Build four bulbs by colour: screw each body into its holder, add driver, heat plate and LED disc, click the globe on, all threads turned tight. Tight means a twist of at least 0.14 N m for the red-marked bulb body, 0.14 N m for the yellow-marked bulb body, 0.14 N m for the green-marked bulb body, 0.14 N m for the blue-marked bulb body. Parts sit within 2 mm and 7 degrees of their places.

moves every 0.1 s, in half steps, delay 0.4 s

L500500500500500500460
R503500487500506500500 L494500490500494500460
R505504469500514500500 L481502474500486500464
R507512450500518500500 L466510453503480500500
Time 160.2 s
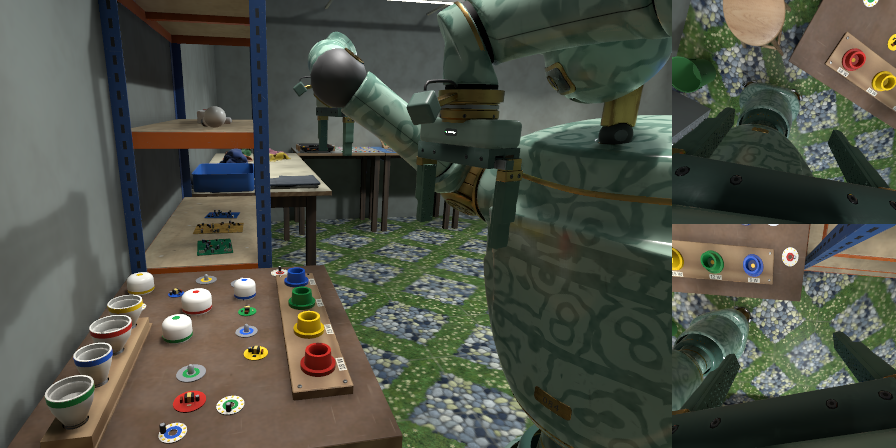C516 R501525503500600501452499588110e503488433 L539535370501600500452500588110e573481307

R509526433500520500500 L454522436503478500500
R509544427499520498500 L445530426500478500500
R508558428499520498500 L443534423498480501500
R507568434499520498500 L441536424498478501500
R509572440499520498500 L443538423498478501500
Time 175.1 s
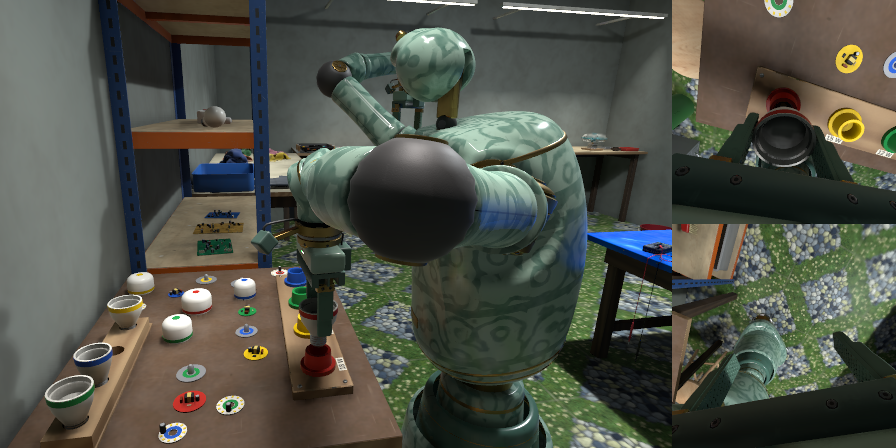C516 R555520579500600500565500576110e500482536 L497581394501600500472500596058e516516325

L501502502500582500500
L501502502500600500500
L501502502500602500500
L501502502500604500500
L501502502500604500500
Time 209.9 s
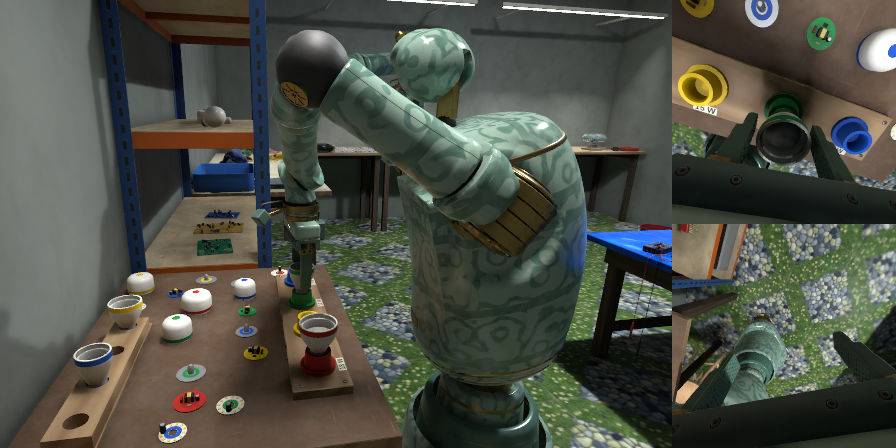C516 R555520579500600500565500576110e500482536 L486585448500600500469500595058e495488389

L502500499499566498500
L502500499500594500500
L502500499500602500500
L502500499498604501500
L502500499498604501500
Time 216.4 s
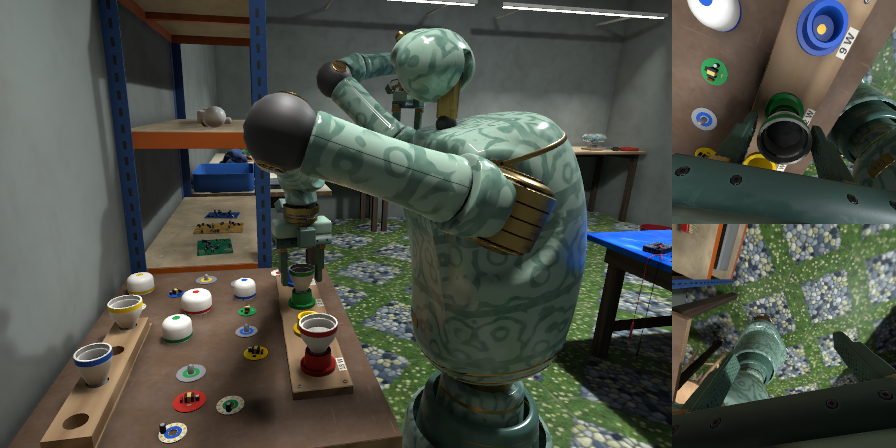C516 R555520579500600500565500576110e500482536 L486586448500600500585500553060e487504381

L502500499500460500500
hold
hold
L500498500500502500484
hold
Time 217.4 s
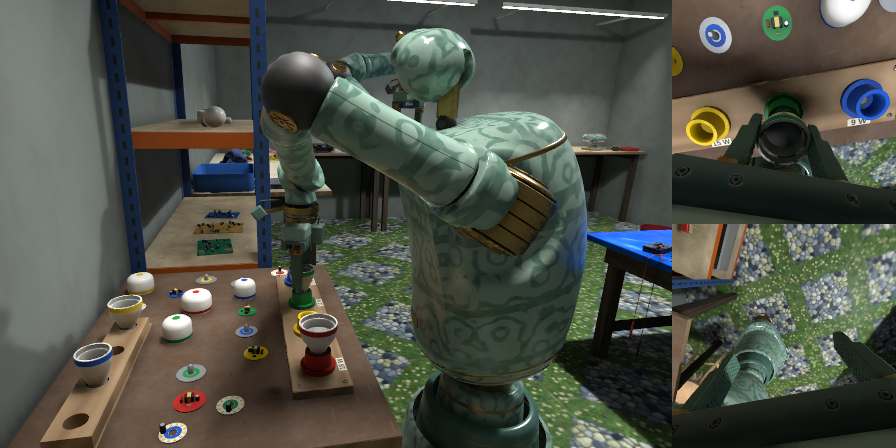C516 R555520579500600500565500576110e500482536 L486586448500600500521500598050e491495385

L502500499500610500500
L502500499500610500500
L502500499500608500500
L502500499500610500500
L502500499500610500500
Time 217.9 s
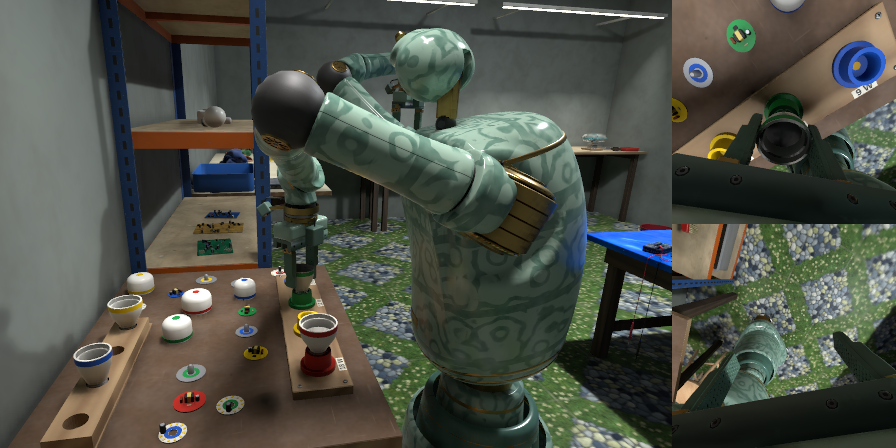C516 R555520579500600500565500576110e500482536 L486586448501600500576499565050e487503381

L502500499500610500500
L502500499501610502500
L502500499500610500500
L500500500500608500500
L502500499502610499500
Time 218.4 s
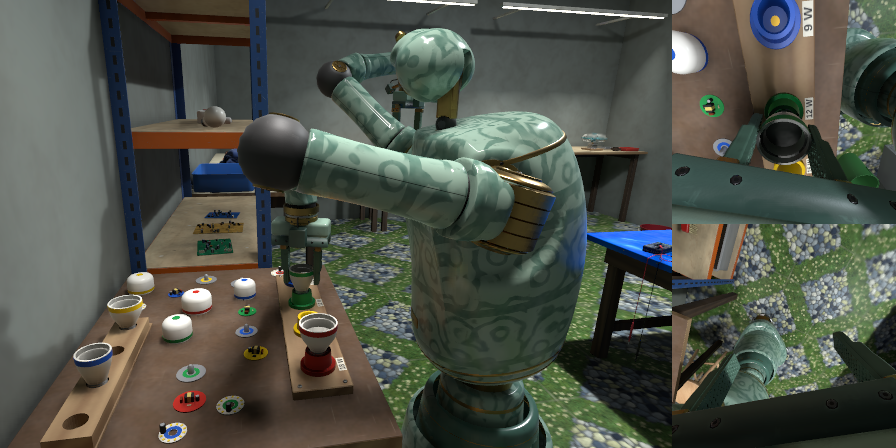C516 R555520579500600500565500576110e500482536 L486586448501600499595499468050e484515378

L502500499502610499500
L500500500500610500500e497550497
L500500500501608502500
L500500500501610502500
L500500500500610500500
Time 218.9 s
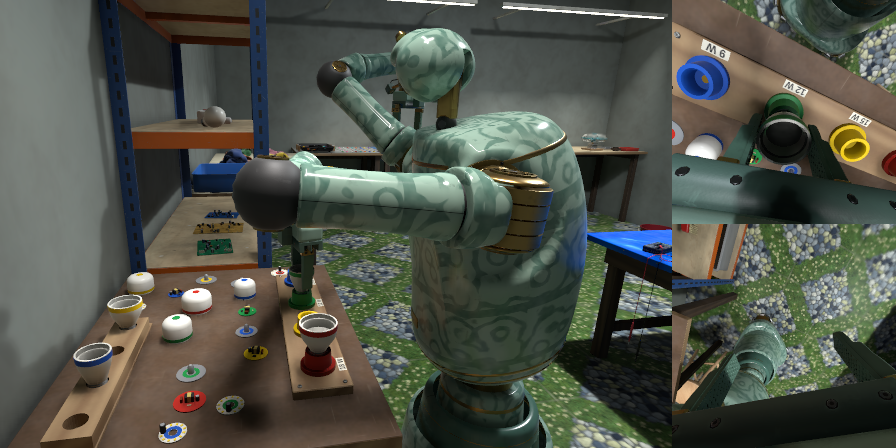C516 R555520579500600500565500576110e500482536 L486587448501600499520499402050e482527376

L500500500502612499500
L500500500502610499500e505550503
L500500500502610499500
L500500500502610499500
L502500499502610499500e508546509
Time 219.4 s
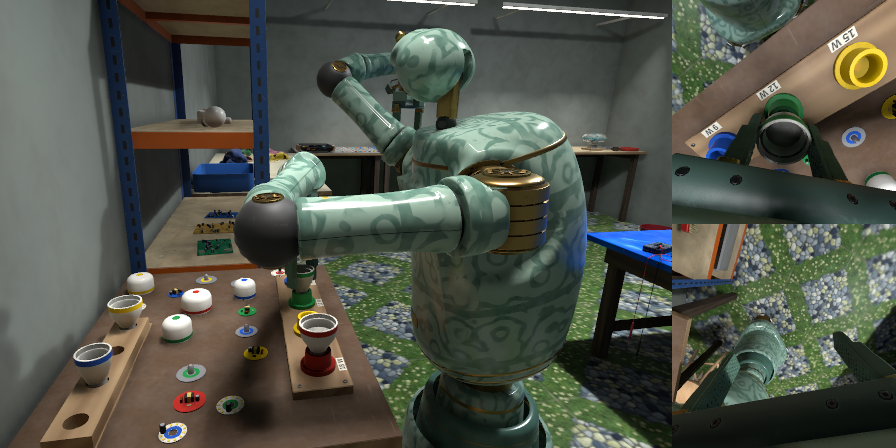C516 R556520579500600500565500576110e500482536 L486587448500600499419500441050e482539376

L502500499502610499500
L503500500500610500500
L502500499500610500500e510540515
L502498499500586500500
L503500500500546500500
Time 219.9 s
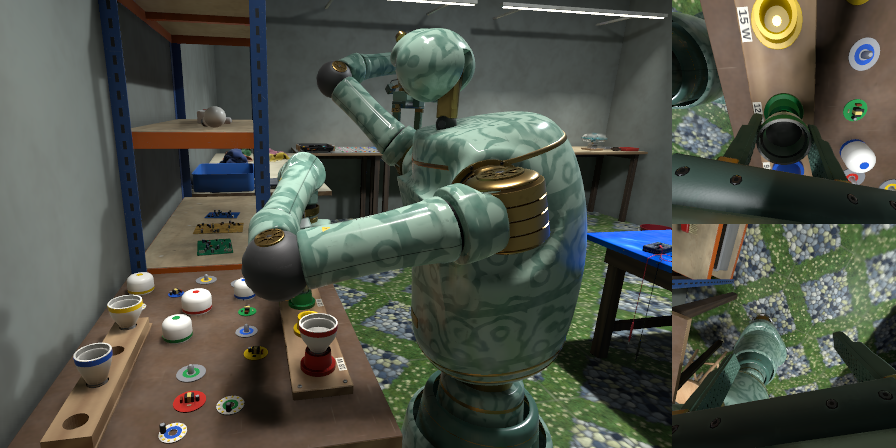C516 R555520579500600500565500576110e500482536 L486587448500600500405500530050e484551378

hold
hold
hold
L503500500500504500510
hold
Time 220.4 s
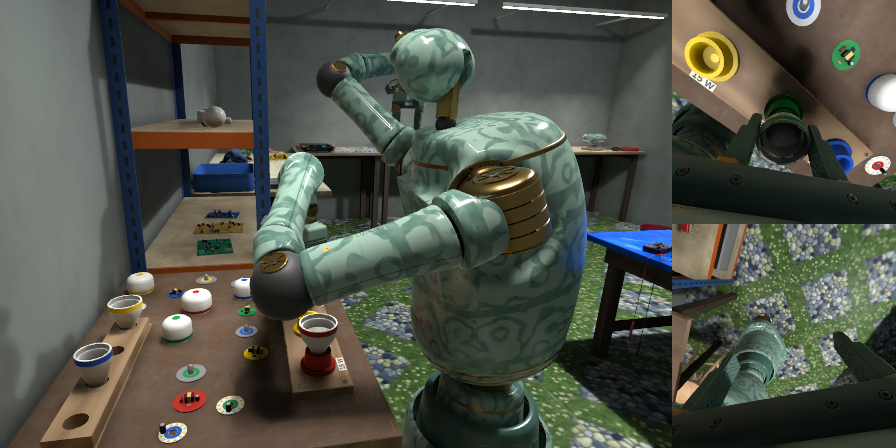C516 R555520579500600500565500576110e500482536 L486587448500600500437500578050e486557380

hold
hold
L502498499500476500500
L502498499500430500500
L500498500500400500500e491468489
L500498500500392500500
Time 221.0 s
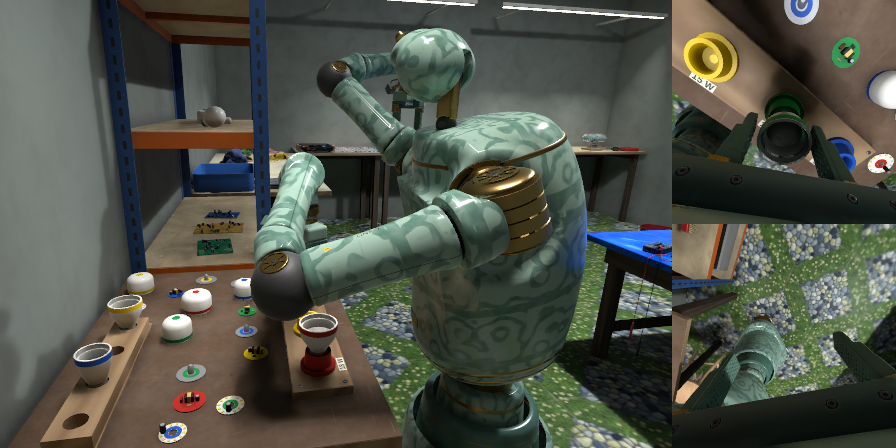C516 R555520579500600500565500576110e500482536 L486587448501600500438500579060e486557380

L500500500500390500500
L500498500500390500500
L500498500500392500500e495462491
L500498500500388500500
L503498500500388500500
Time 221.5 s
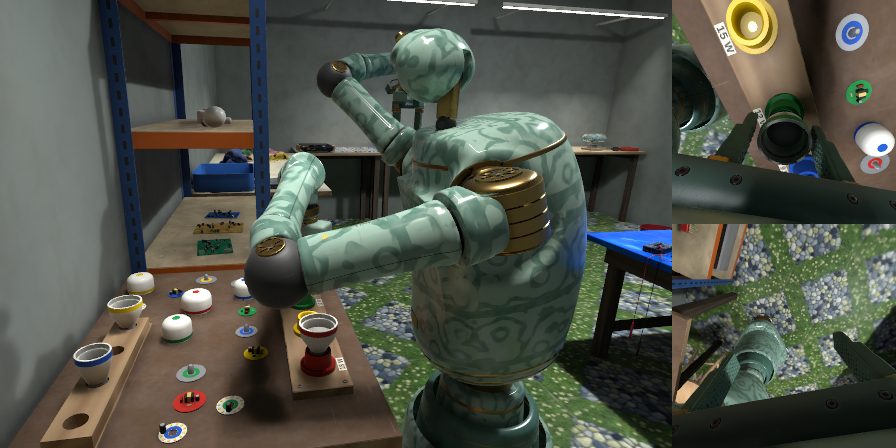C516 R555520579500600500565500576110e500482536 L486587448501600500400501504060e484548378

L503498500500390500500
L500498500501390502500e499462496
L500498500500390500500
L502490499500416500500
L500476500500460500500
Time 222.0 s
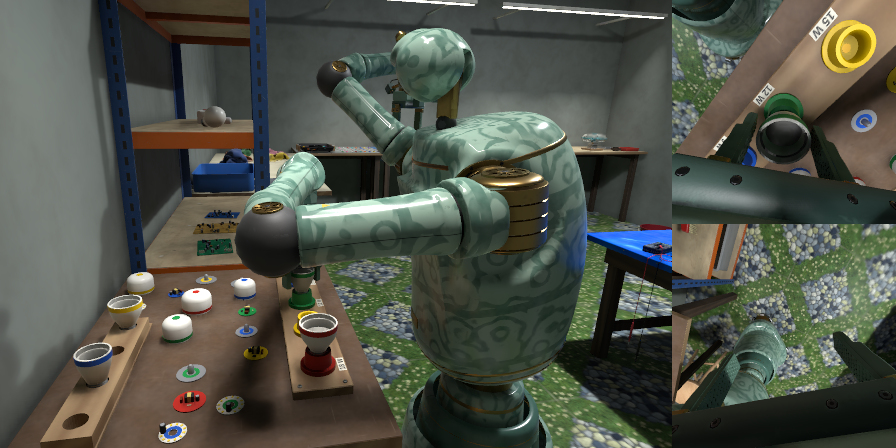C516 R555520579500600500565500576110e500482536 L486587448501600499446500416060e482536376

L500462500500482500500
L500452500500480500500
L491458489500472500500
L471472469500468500500
L452486449500470500500
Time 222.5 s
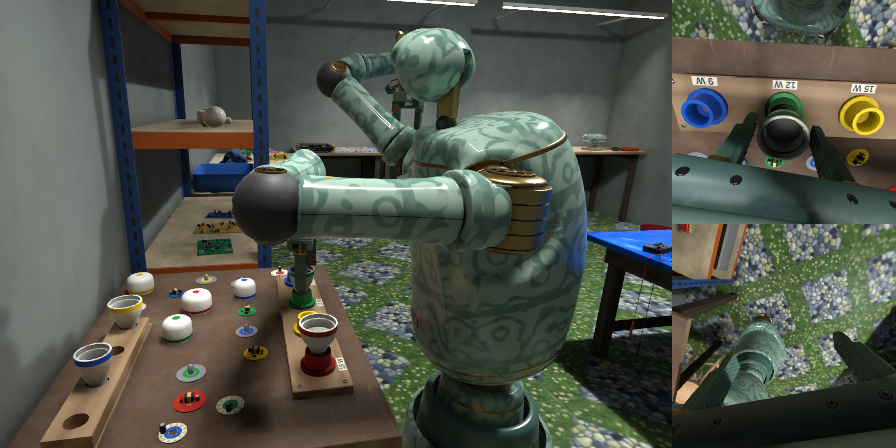C516 R555520579500600500565500576110e500482536 L486584448501600500504500400060e483526376

L435494432500470500500
L426498424500468500500
L425500420500468500500
L425500420500468500500
L424502423498468501500
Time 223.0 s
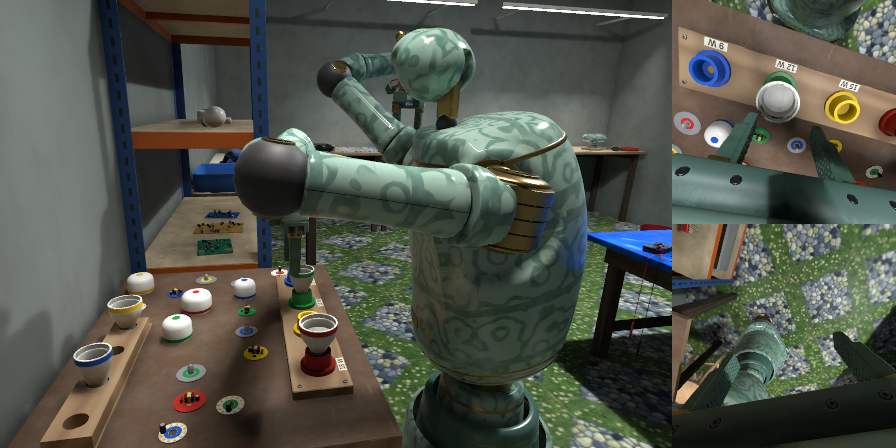C516 R555520579500600500565500576110e500482536 L478576440500600500530500405060e485519366

L424504423498468501500
L424504423498470501500
L423504421498470501500
L423504421498468501500
L424504423500468503500
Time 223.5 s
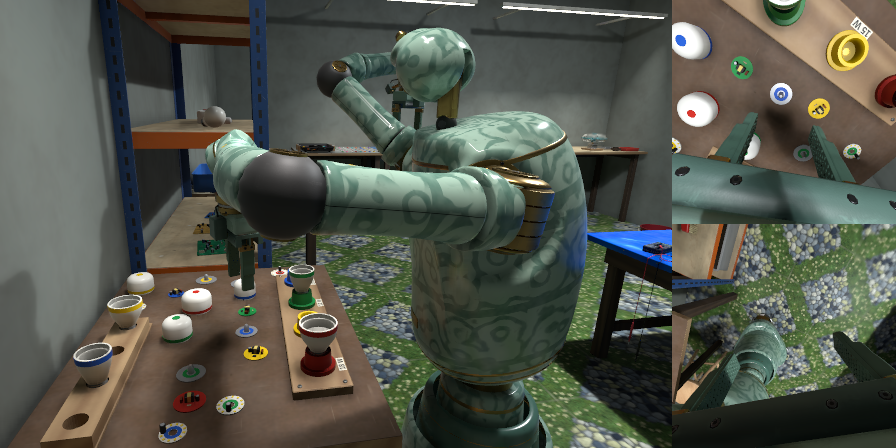C516 R555520579500600500565500576110e500482536 L455577416501600500561499420060e490522353

L424506423500468503500
L424508423500468500500
L427508428500468500500
L437508438498468501500
L452508452497470503500
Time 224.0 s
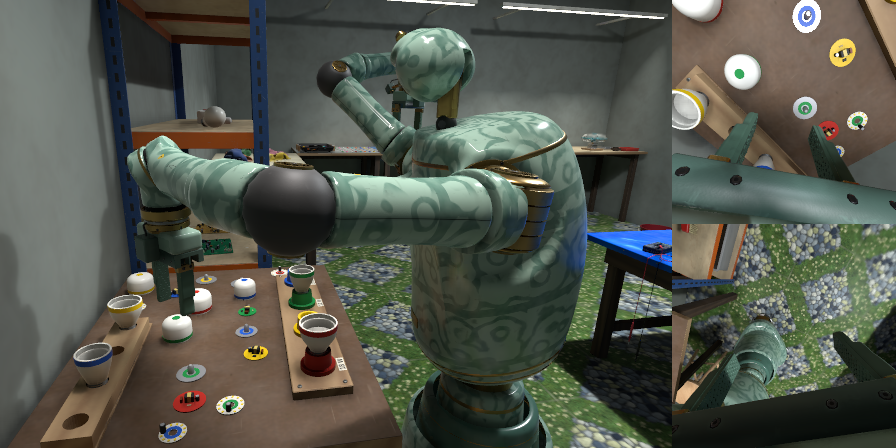C516 R555520579500600500565500576110e500482536 L436578397501600500580499439060e491525351

L468506472498476504500
L487502490500488503500
L497500500
hold
hold
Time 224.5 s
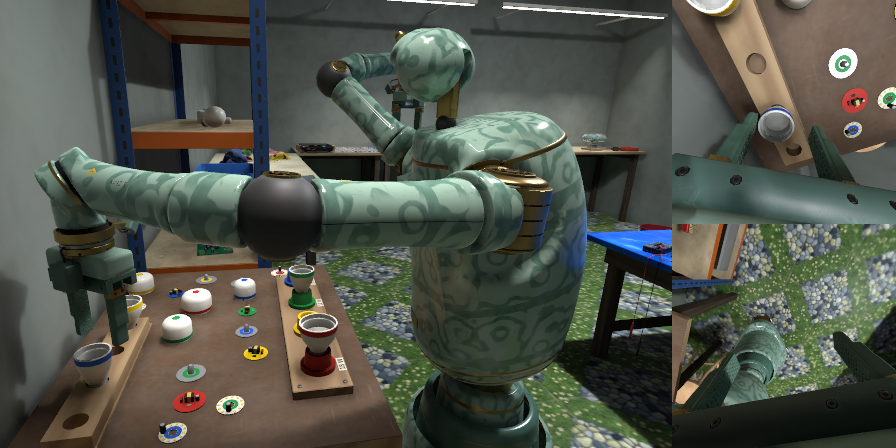C516 R555520579500600500565500576110e500482536 L419581379501600500594499467060e487527358

hold
L501510502
L501522502
L501530502
L501530502
L501530502
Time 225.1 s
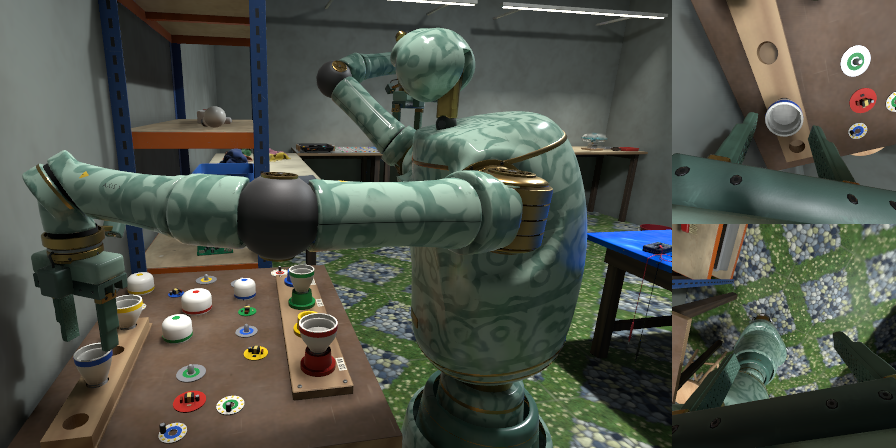C516 R555520579500600500565500576110e500482536 L418582379501600500595499468060e487528358

L500526500
L500522500
L502516499
hold
hold
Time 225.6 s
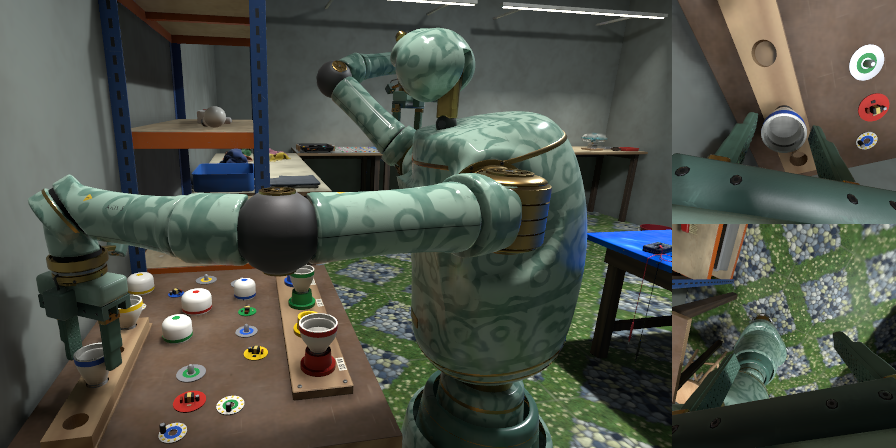C516 R555520579500600500565500576110e500482536 L418590379501600500595499468060e487532358

L501498502500500500480
hold
hold
hold
L502496499
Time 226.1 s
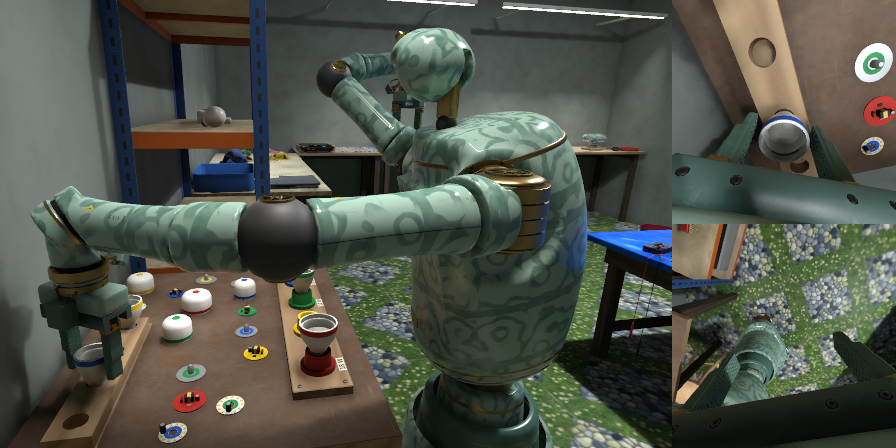C516 R555520579500600500565500576110e500482536 L419592379501600500595499468058e487533358

L502480499500500500494
L500462500500498500500
L501446502500486500500
L504442505500470500500
L513452518500464500500
L525470536500464500500
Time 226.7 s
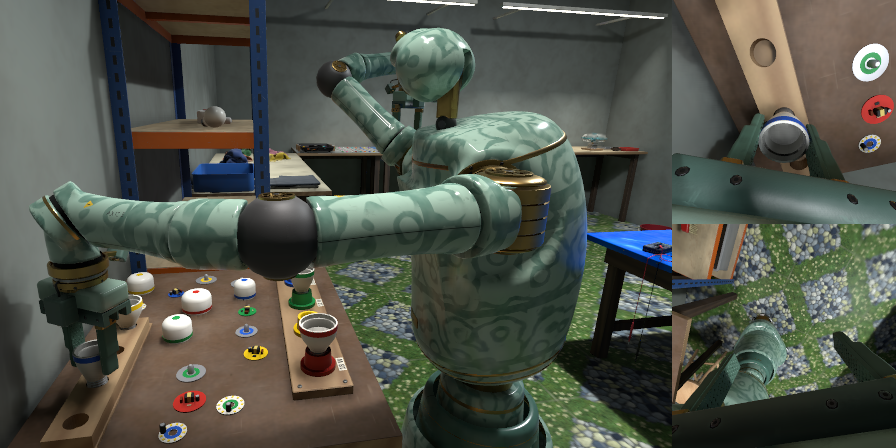C516 R555520579500600500565500576110e500482536 L418587379501600500595499470046e487531358

L539482556500464497500e508470491
L548484569502464499500
L553486578500464500500
L554488580502464499500
L554490583502462499500
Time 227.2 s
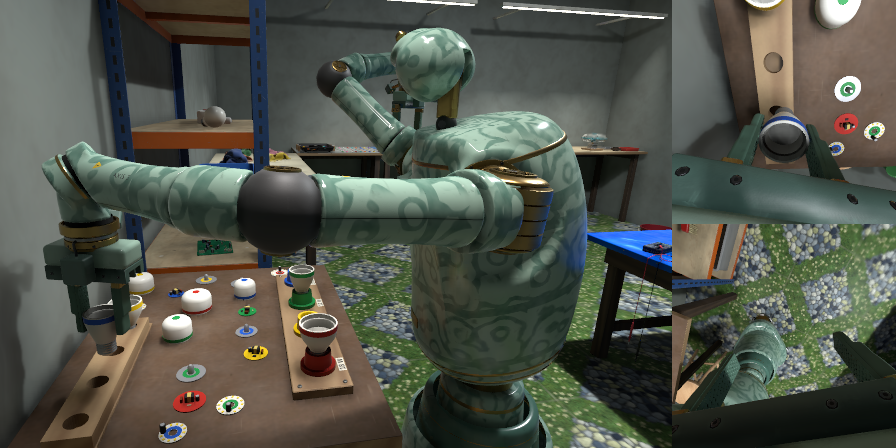C516 R555520579500600500565500576110e500482536 L423578387501600499600499500046e489523356

L554492583502464499500
L554492583502464499500
L554492583502464499500
L553492581500464500500
L553492581500464500500
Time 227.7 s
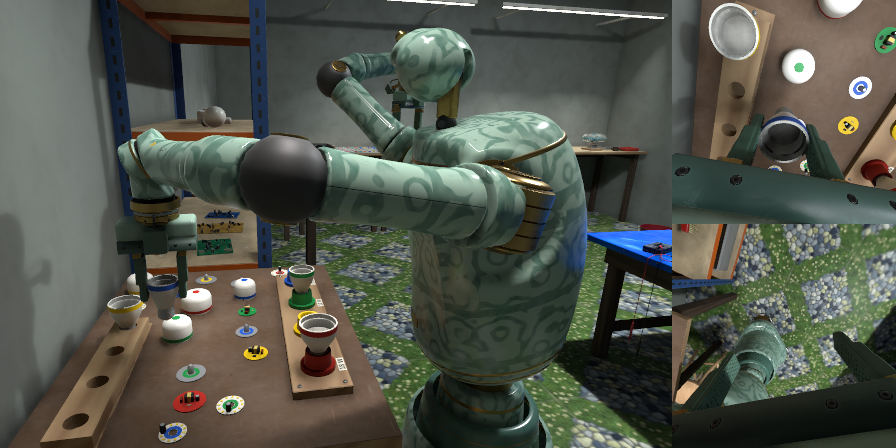C516 R555520579500600500565500576110e500482536 L437575408500600499594500534046e489516358

L554494580502464499500
L554496580502462499500e498464554
L553496581502462499500
L553496581500464500500
L553498581500464500500
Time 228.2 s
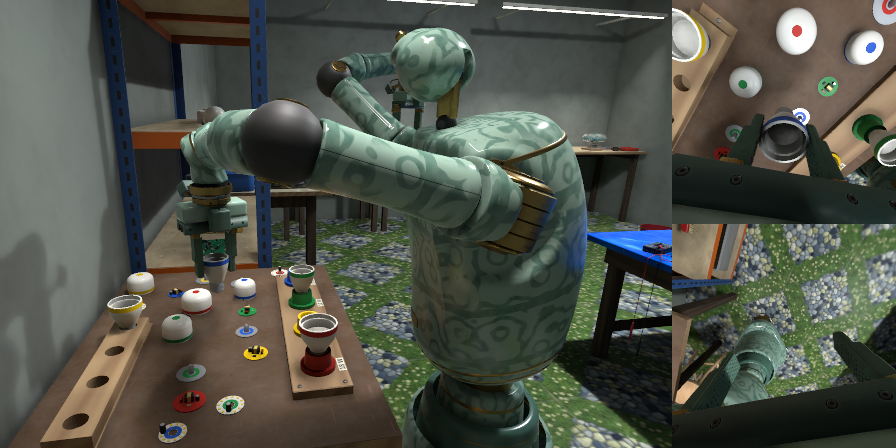C516 R555520579500600500565500576110e500482536 L452573431500600499577500564046e488507369

L553498581502464499500
L553500581503464500500
L553500578501464502500
L550504575500464500500
L545506569502464499500
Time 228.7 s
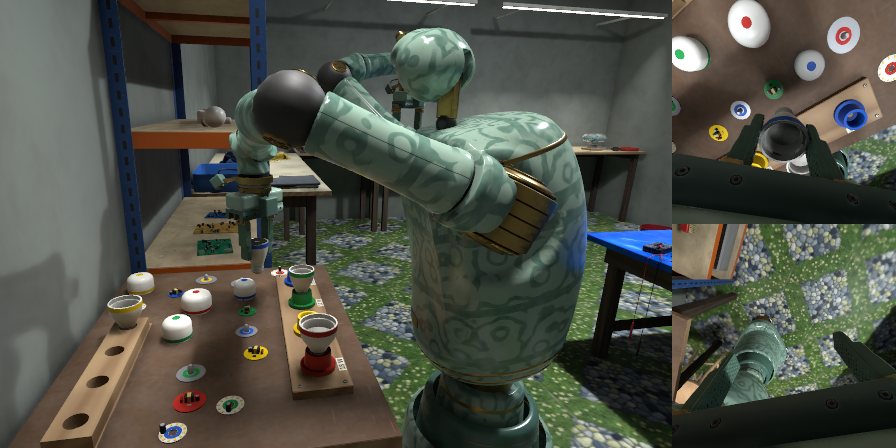C516 R555520579500600500565500576110e500482536 L468573455501600499547500588046e489499387

L536510556503464500500e506506545
L528510539503466500500e497518531
L514506520502480499500
L504502505500494500500
hold
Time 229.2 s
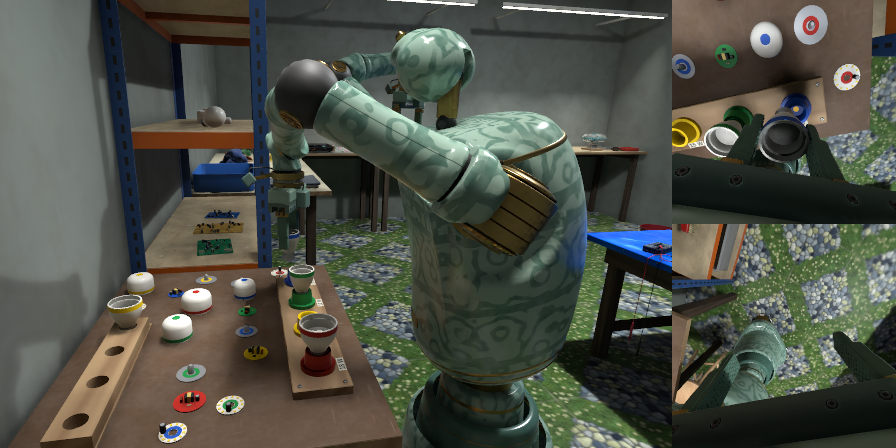C516 R556520579500600500565500576110e500482536 L480575473500600500515500599046e492496405

hold
L500508500
L500518500e490520501
L502524499e485530497
L502524499e486528496
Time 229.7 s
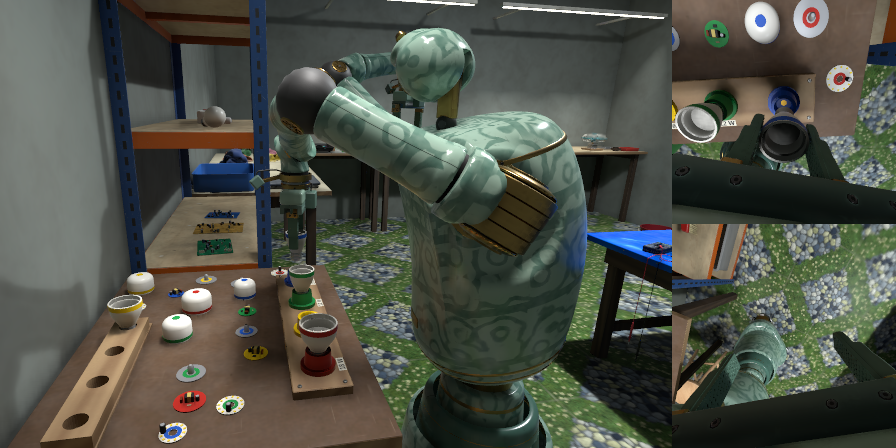C516 R555520579500600500565500576110e500482536 L481575475501600500509500600046e492497407

L502522499
L502522499
L500518500
L500514500500506500500
L500506500500542500500
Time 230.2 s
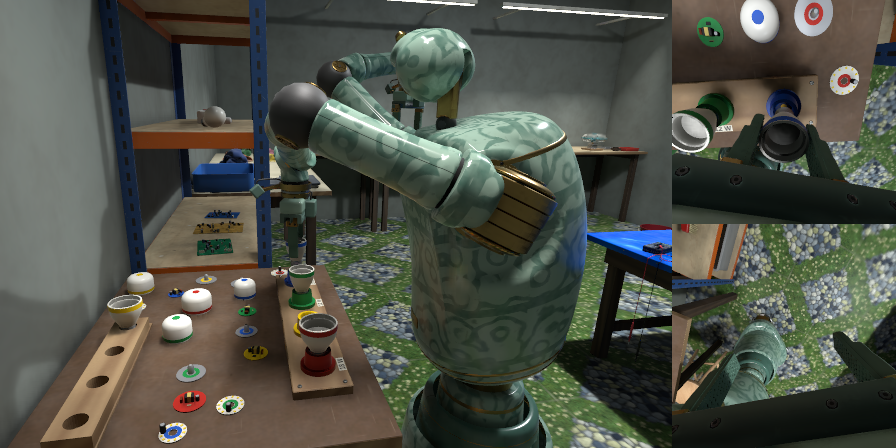C516 R555520579500600500565500576110e500482536 L481581475501600500509500600046e489503407

L500500500500582500500
L500500500500602500500
L502500499500604500500
L502500499500602500500
L502500499500602500500
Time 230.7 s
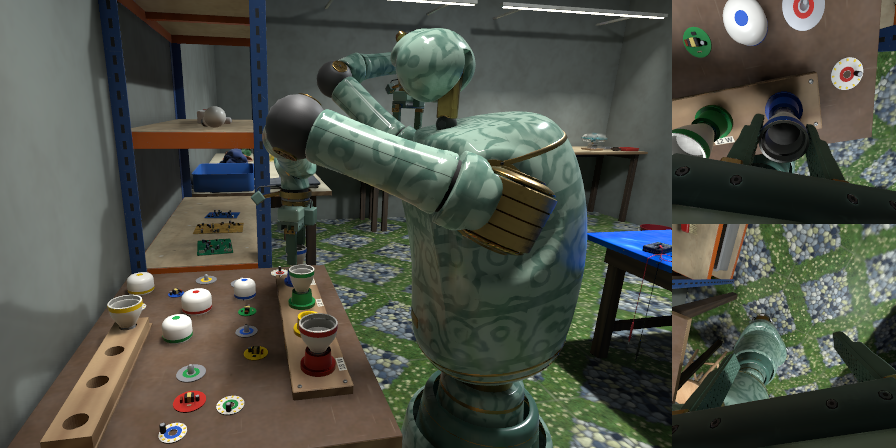C516 R556520579500600500565500576110e500482536 L481585475501600499539500592046e487509406

L502500499500602500500
L500500500500602500500
L500500500500602500500
L502500499502604499500
L502500499502602499500
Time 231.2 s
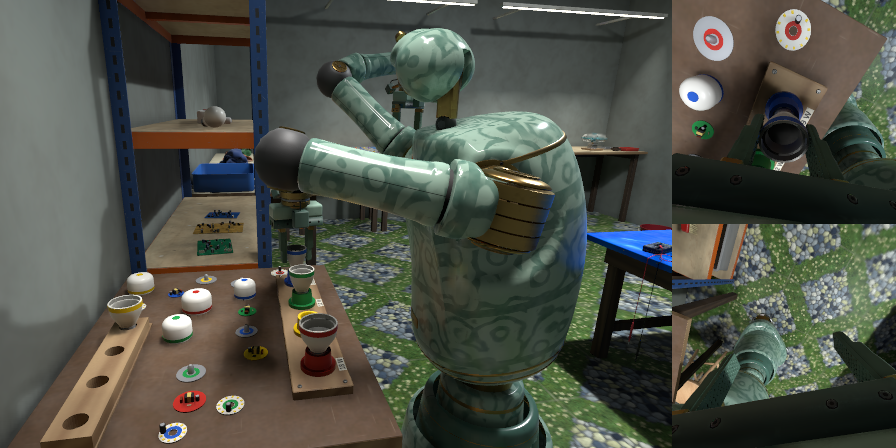C516 R555520579500600500565500576110e500482536 L481585475500600499600500509046e484520403

L502500499500604500500
L502500499500604500500
L500500500500604500500
L500500500500602500500
L502500499500602500500
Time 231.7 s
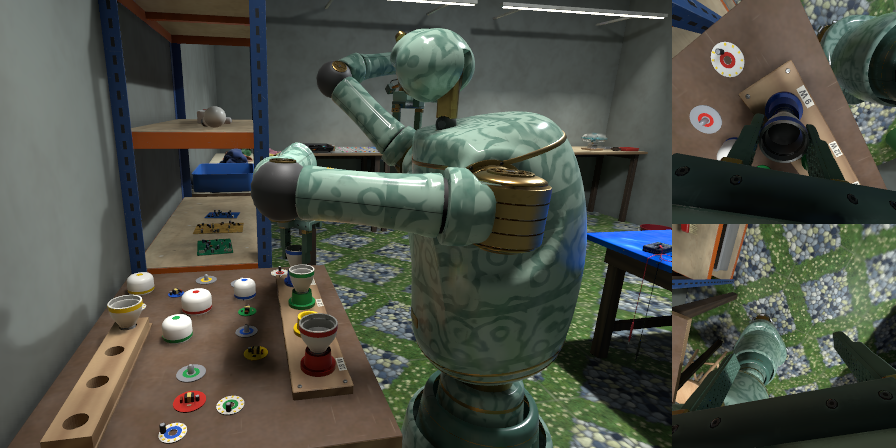C516 R555520579500600500565500576110e500482536 L481585475500600500563499423046e483531403

L502500499500604500500
L502500499500604500500
L500500500500602500500
L500500500500602500500
L500500500500602500500
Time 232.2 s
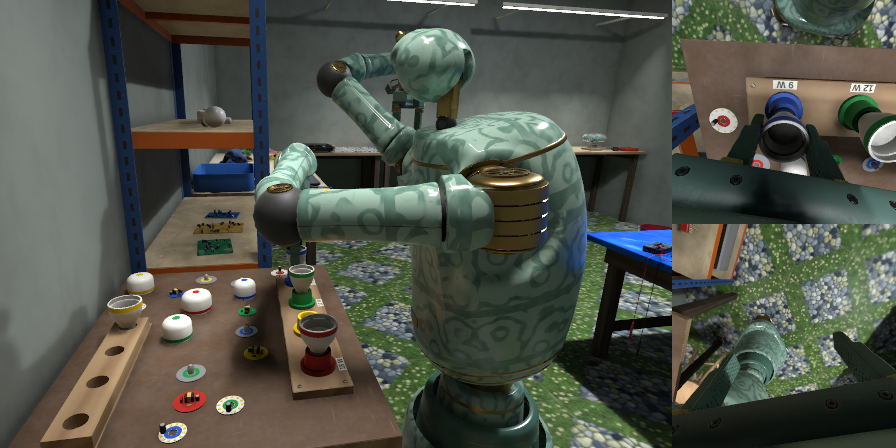C516 R555520579500600500565500576110e500482536 L481585475501600500471500404046e483541404

L500500500500604500500e507522505
L500500500502602499500e503512500
L500500500502596499500e500504500
L502500499500560500500
L502500499500522500500
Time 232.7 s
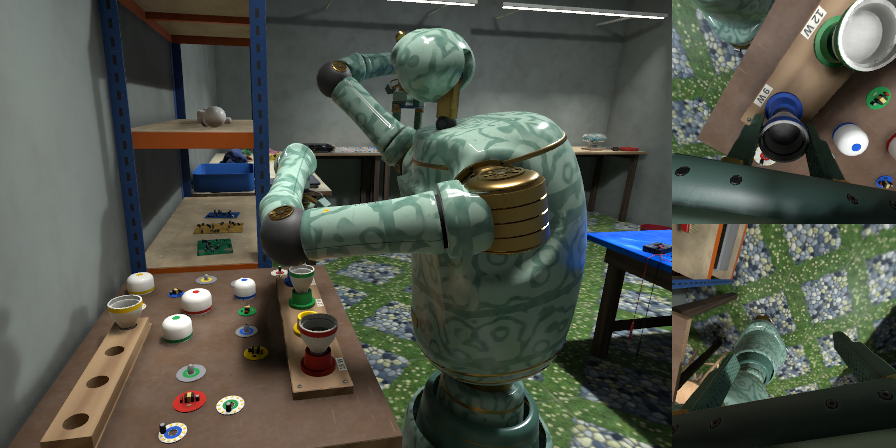C516 R556520579500600500565500576110e500482536 L481585475501600499405500470046e485548406

hold
hold
L500500500500500500510
hold
hold
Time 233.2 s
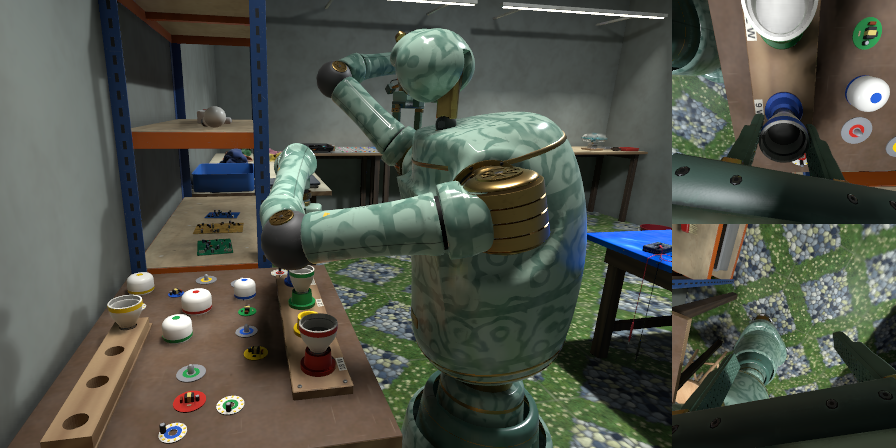C516 R556520579500600500565500576110e500482536 L481585475500600500400500506046e485549406

hold
L503498500500492500500
L502498499500456500500
L502500499500416500500
L500498500500398500500
L500498500500396500500
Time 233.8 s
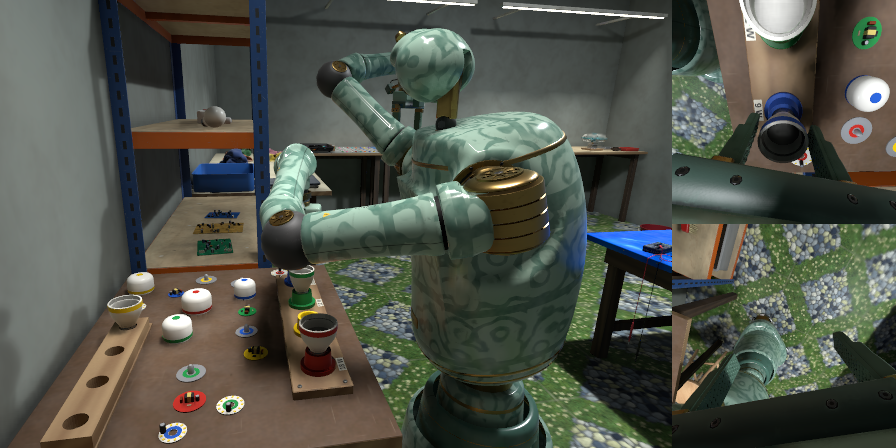C516 R555520579500600500565500576110e500482536 L480585475501600499400501505056e485549406

L500498500500394500500
L502498499500394500500e496466493
L502498499500394500500
L500498500500394500500
L500500500500396500500
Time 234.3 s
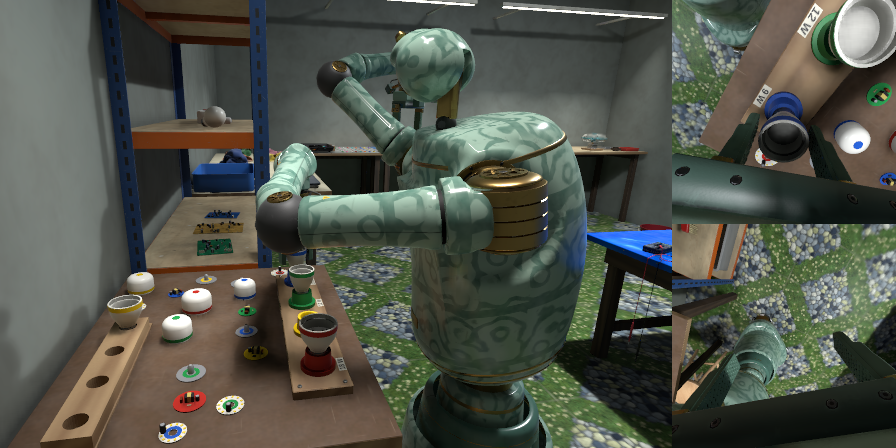C516 R555520579500600500565500576110e500482536 L480585475501600499428500431056e483538403

L500500500500396500500
L502498499500394500500
L503498500500394500500
L503498500500394500500
L500498500500396500500
